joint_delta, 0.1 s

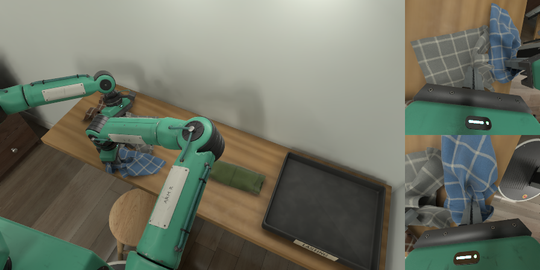R joints 103 5 -111 97 -82 69 -19, 508 81 23, 4 0 -100, -95 -30 -4, 3. L joints 90 31 -96 80 115 -79 -52, 637 102 50, -24 -35 -91, -97 16 19, 2. Torso joints 579. Base. Camera 85 -393 927, 57 18 -80, 31 -95 0

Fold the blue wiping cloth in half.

R494504501508512503490497 L504502503498494510504498 B500500500
